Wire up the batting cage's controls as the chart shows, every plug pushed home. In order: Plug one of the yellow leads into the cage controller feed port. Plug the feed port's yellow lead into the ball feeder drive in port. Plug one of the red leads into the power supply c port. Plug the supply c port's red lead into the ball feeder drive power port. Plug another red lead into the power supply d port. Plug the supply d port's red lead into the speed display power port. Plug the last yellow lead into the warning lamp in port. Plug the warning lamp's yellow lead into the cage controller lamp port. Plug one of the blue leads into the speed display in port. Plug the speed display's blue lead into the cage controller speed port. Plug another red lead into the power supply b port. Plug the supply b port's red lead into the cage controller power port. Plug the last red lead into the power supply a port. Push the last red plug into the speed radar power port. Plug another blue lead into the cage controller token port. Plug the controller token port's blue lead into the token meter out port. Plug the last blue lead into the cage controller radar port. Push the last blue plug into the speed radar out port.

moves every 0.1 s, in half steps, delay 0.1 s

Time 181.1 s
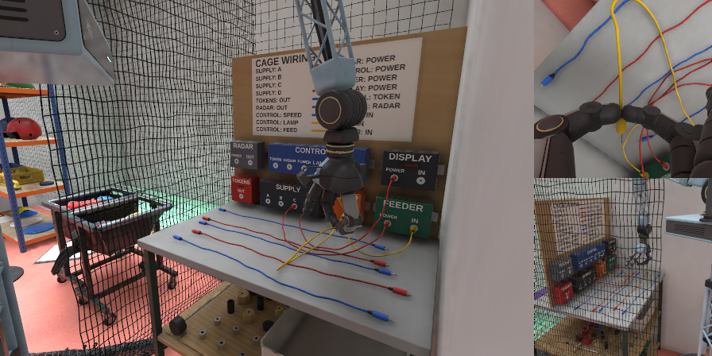C512 R542567418503600506470496595000t500485657i530615665m500508659r470615665e506389421

R457458602497466501500
R464458602498464499500i500503498
R468458603499462497500
R468462601499460496500e424478541
R472466596500460494500
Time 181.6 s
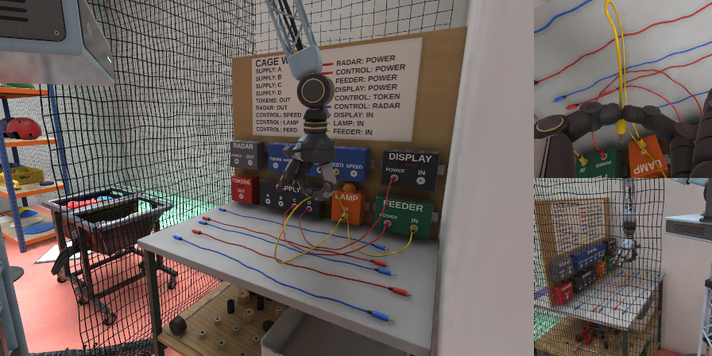C512 R531555447502600505438498579000t500485657i530617664m500508659r470615665e479382441

R478472596502460494500
R491480596504460495500
R503494591504460495500
R517504587504466495500
R525508581503478497500
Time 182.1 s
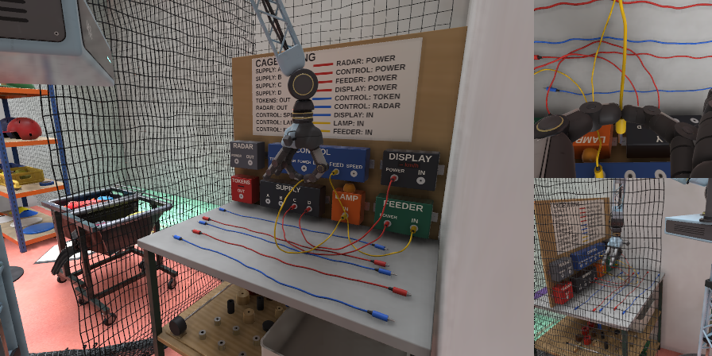C512 R529551468505600508416500555000t500485657i530617664m500508659r470615665e470382447

R527506574503488499500r500501499e496534520
R530504558r500500499
R527500542i500502499r500499501
R514498521i500501499r500497502
Rr500496503
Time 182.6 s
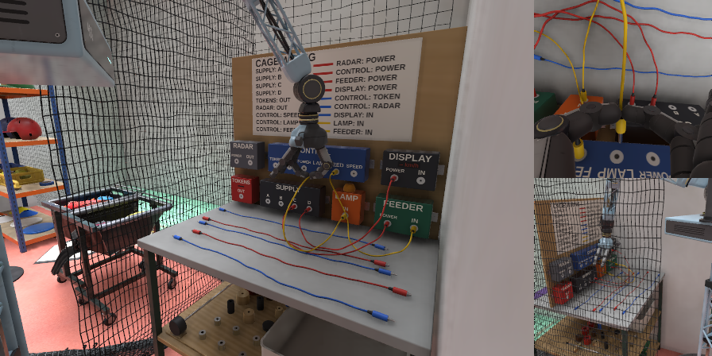C512 R536553484505599509412500548000t500485657i530617663m500508659r470615665e468390452

Ri500497502
R501500498i500496503r500498501
hold
Ri500505496r500505497
Ri500509493r500511492
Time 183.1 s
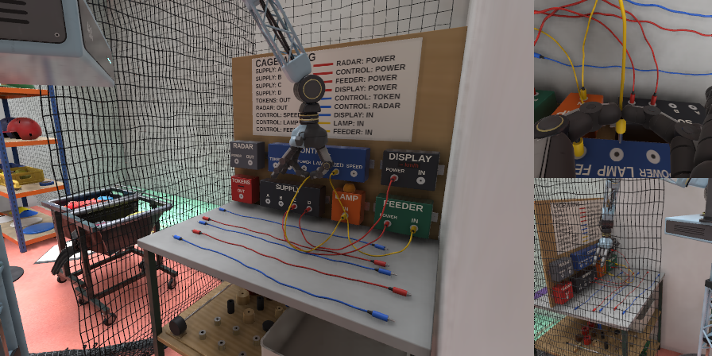C512 R536553484505599509412500548000t500485657i530615665m500508659r470612667e468391452

Ri500509493r500510492
Ri500507494r500508493
Rr500507494
Ri500504496
hold
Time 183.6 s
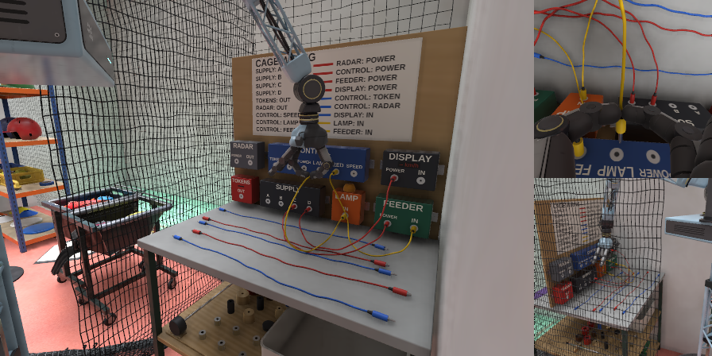C512 R536553484505599509412500548000t500485657i530625657m500508659r470625657e468391452

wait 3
R510492507
R520486517
R519490519
R511500512
R506504508
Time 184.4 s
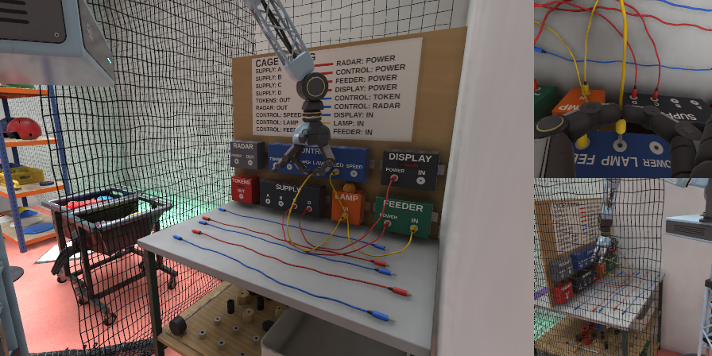C512 R538551487505599509412500548000t500485657i530625657m500508659r470626656e467392453

R505504506
R502500507i500504496
R501494509
R500490508
R501490511i500502498
